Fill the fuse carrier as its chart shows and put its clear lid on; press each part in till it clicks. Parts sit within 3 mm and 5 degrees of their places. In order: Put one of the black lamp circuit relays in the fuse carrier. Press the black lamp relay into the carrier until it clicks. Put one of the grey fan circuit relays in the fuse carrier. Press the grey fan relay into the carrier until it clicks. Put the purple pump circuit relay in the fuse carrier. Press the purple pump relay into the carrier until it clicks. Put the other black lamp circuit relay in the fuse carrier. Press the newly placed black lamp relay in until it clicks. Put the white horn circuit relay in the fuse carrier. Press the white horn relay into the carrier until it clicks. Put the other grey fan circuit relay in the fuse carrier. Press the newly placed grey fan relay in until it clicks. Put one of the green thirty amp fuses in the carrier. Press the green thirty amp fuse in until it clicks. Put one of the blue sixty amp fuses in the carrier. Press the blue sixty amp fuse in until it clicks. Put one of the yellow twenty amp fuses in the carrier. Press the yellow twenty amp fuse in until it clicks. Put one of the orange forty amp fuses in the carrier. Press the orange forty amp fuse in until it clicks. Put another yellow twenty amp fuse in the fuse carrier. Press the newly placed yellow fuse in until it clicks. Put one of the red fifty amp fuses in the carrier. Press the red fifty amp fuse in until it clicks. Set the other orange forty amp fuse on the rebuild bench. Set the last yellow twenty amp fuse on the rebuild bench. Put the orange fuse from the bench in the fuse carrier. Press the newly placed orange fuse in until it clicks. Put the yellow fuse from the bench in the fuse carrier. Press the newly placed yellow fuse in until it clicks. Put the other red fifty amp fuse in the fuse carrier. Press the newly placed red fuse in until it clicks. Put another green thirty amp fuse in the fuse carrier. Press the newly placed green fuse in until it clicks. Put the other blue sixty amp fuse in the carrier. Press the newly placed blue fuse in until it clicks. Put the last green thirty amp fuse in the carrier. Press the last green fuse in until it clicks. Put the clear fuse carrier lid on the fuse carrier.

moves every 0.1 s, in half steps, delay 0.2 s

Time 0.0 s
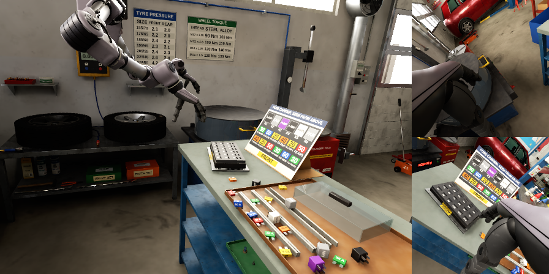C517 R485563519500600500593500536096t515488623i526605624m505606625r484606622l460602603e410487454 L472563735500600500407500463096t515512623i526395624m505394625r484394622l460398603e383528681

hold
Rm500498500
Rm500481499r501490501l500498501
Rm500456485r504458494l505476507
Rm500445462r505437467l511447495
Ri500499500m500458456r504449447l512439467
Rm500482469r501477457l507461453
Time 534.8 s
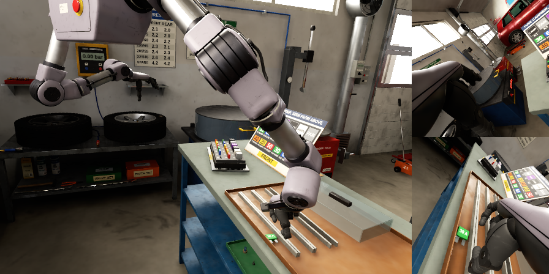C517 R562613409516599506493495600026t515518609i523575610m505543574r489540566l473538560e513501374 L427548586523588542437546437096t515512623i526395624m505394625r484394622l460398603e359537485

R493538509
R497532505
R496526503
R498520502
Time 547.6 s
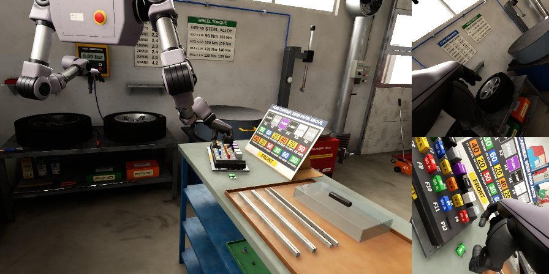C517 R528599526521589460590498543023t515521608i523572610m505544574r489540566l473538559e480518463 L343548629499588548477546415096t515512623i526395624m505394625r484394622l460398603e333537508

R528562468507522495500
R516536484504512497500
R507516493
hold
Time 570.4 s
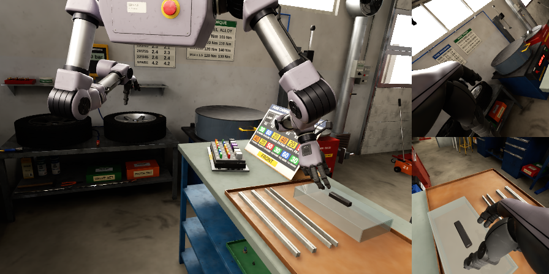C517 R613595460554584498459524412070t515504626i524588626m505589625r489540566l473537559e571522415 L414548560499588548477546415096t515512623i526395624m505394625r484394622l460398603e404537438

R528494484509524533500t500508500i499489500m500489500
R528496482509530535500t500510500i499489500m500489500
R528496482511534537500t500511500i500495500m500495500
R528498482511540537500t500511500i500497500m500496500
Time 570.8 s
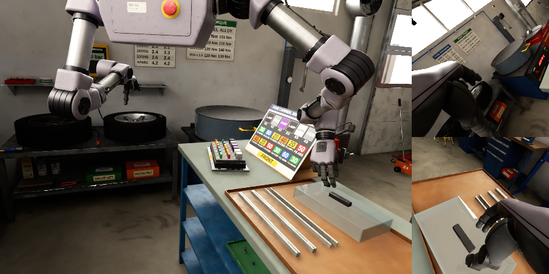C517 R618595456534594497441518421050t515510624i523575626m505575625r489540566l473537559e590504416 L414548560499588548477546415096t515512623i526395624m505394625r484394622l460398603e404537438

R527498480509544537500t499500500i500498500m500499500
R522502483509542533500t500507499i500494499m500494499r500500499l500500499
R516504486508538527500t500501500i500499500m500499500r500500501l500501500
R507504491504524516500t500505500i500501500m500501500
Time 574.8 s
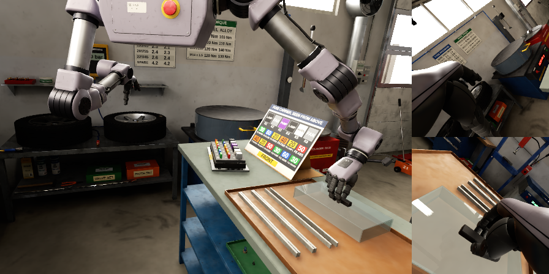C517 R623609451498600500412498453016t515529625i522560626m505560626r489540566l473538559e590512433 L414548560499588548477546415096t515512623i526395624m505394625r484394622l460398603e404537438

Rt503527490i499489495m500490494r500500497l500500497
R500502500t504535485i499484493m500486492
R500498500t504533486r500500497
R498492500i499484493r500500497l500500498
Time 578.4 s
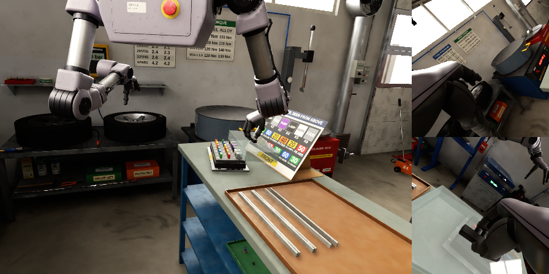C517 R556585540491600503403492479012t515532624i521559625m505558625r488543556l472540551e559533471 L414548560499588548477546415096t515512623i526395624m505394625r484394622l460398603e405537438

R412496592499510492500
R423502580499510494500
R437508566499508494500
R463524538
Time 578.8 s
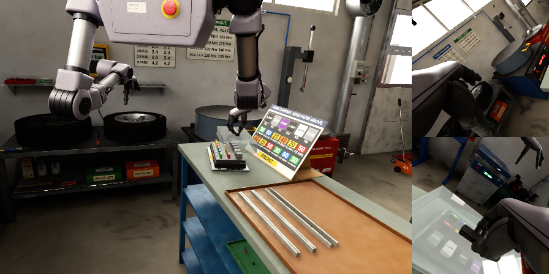C517 R539584559496600501401496487012t515532624i521559625m505558625r488543556l472540551e542532488 L414548560499588548477546415096t515512623i526395624m505394625r484394622l460398603e405537438

R486540512500502498500
R500548498
R502542500
R500524502
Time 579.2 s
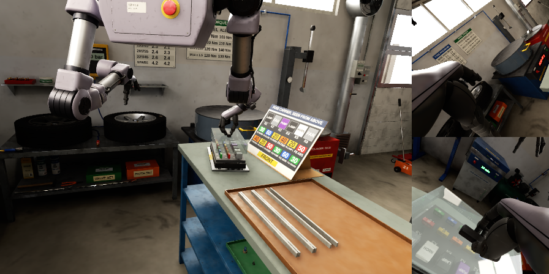C517 R532590565498600500401498489012t515532624i521559625m505558625r488543556l472540551e534528497 L414548560499588548477546415096t515512623i526395624m505394625r484394622l460398603e404537438

hold
hold
hold
R502504500502500500500
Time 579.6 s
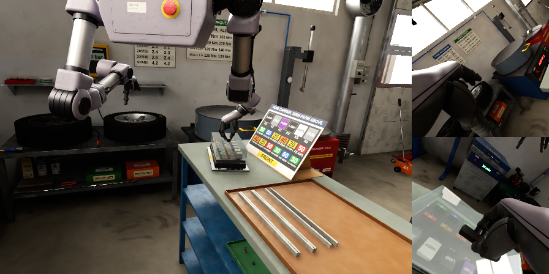C517 R532595565498600500401498489012t515532624i521559625m505558625r488543556l472540551e534527498 L414548560499588548477546415096t515512623i526395624m505394625r484394622l460398603e404537438

R502510500
R502514500
R500510502
R500510502
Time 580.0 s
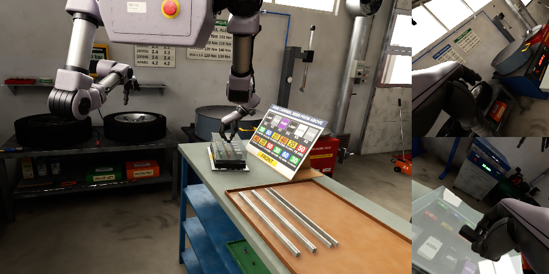C517 R532596565498600501401498489012t515532624i521559625m505558625r488543556l472540551e534527498 L414548559499588548477546415096t515512623i526395624m505394625r484394622l460398603e404537438

R500510500
R500512500
R500508500
R500504500
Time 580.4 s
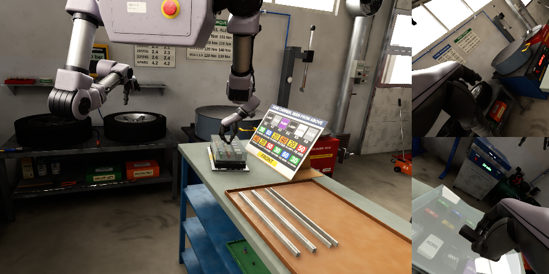C517 R532599565498600501401498489012t514531624i521558625m505558625r488543556l472540551e534526499 L414548560499588548477546415096t515512623i526395624m505394625r484394622l460398603e404537438

hold
hold
hold
hold
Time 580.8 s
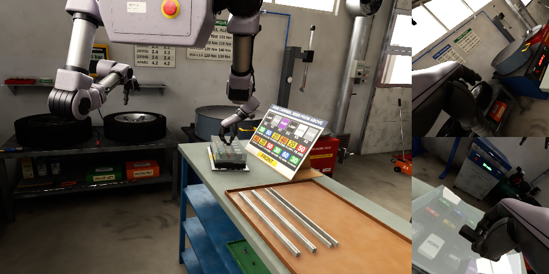C517 R532600565498600501401498489012t514531624i521559625m505558625r488543556l472540551e534526500 L414548559499588548477546415096t515512623i526395624m505394625r484394622l460398603e404537438

R500506500
R502514498
R502516498
R501520496
R499522494
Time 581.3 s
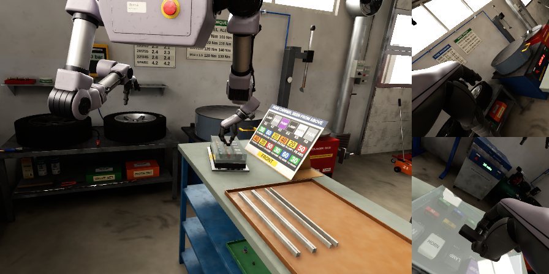C517 R532600565498600501401498489012t515532624i521559625m505559625r488543556l472540551e534526500 L414548560499588548477546415096t515512623i526395624m505394625r484394622l460398603e404537438

R499524494
hold
hold
hold
R500514498
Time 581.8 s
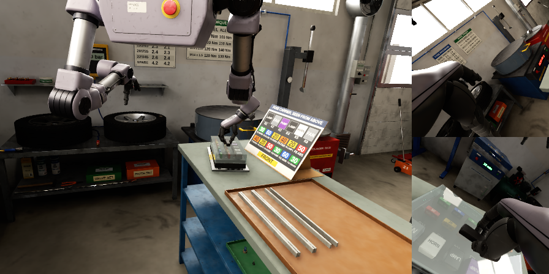C517 R532601565499600501401499489012t515533623i522560625m505559625r488543556l472540551e534526500 L414548560499588548477546415096t515512623i526395624m505394625r484394622l460398603e404537438

R500504502
R500496502
R500492502
R501490504
hold
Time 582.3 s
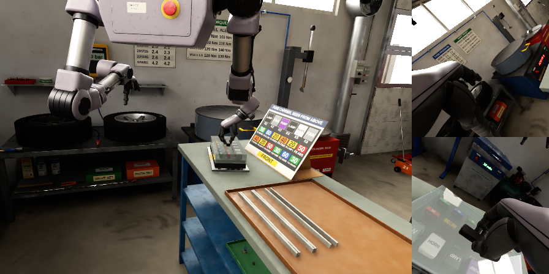C517 R532601565499600501401499489012t515532624i522559625m505559625r488543556l472540551e534526500 L414548559499588548477546415096t515512623i526395624m505394625r484394622l460398603e404538438

R501492504
hold
hold
R501496504
R501498504
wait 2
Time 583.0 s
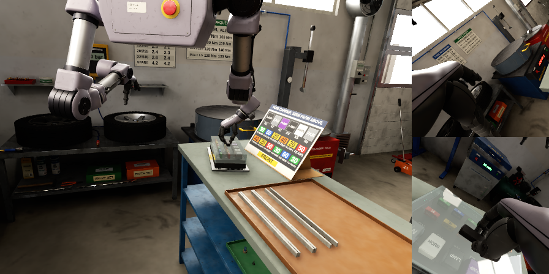C517 R532601565498600501401498489012t515532624i522559625m505559625r488543556l472540551e534526500 L414548559499588548477546415096t515512623i526395624m505394625r484394622l460398603e404537438

R501500504t503524491i499487496m500488495
Rt501509498i500496499m500496499
Rt500499500i500501500m500501500
hold
Rt500500499
Rt499500500i500500499m500500499
R502500498500500500500t499497500i500503500m500502500
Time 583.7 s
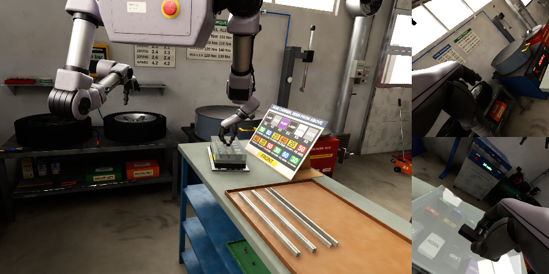C517 R532600566498600501401498489016t515530624i522561625m505561626r488543556l472540551e534526500 L414548559499588548477546415096t515512623i526395624m505394625r484394622l460398603e404537438

Rt500494500i501507500m500508500r500499503l500499502
Rt500491500i501511500m500511500r500498506l500499504
Rt500490500i501512500m500512500r500497507l501498505
Rt500492500i501509500m500509500r500499506l500499505
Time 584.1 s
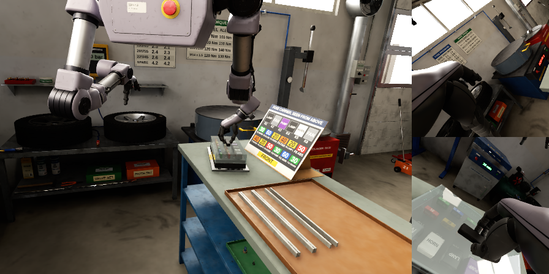C517 R532600566498600501401498489022t515528624i522564625m505564625r488543556l472539552e535526500 L414548560499588548477546415096t515512623i526395624m505394625r484394622l460398603e404537438

R500502500r500500504l500499504
hold
hold
R500498500r500500501l500500501
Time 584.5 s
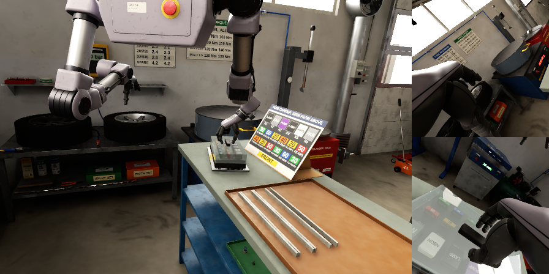C517 R532600566498600501401498489044t515518624i523576625m505576625r489540564l473538558e535526500 L414548560499588548477546415096t515512623i526395624m505394625r484394622l460398603e404537438

R500488500
R500476500
R499462496
R499450490
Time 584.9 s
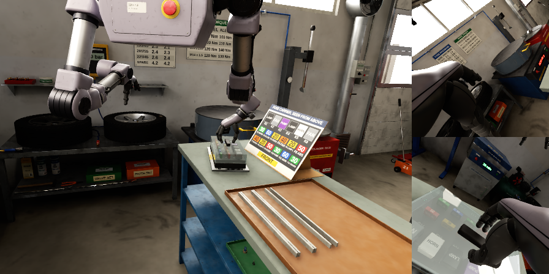C517 R532599566498600501401498489046t515517624i523577625m505577625r489540566l473537560e534526500 L414548560499588548477546415096t515512623i526395624m505394625r484394622l460398603e404537438

R499434476
R498426462
R499450468
R500480486
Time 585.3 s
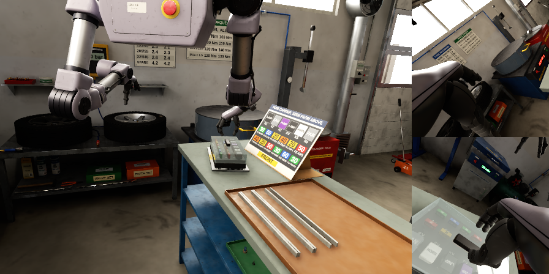C517 R532587562499600502401499489046t515517624i523577625m505577625r489540566l473537560e534530494 L414548560499588548477546415096t515512623i526395624m505394625r484394622l460398603e404537438

hold
hold
hold
hold
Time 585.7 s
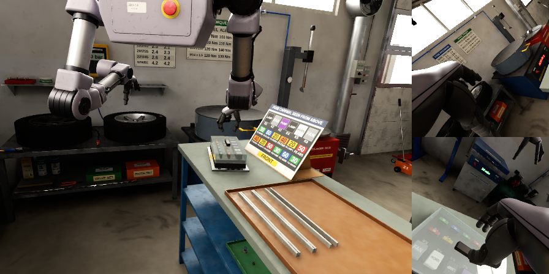C517 R532583560498600501401499489046t515517624i523577625m505577625r489540566l473537560e534533489 L414548560499588548477546415096t515512623i526395624m505394625r484394622l460398603e404537438

hold
hold
hold
hold
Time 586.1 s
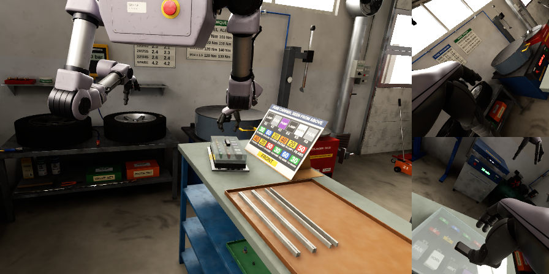C517 R532583560498600501401498489046t515517624i523577625m505577625r489540566l473537560e534533489 L414548560499588548477546415096t515512623i526395624m505394625r484394622l460398603e404537438

hold
hold
hold
hold
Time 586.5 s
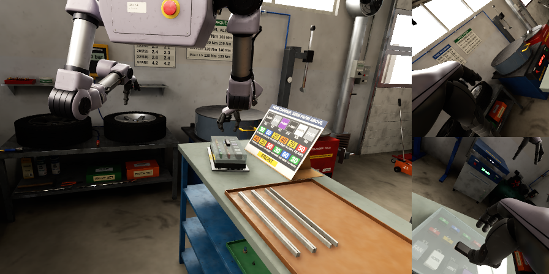C517 R532583560498600501401498489046t515517624i523577625m505577625r489540566l473537560e534533489 L414548560499588548477546415096t515512623i526395624m505394625r484394622l460398603e404537438

done
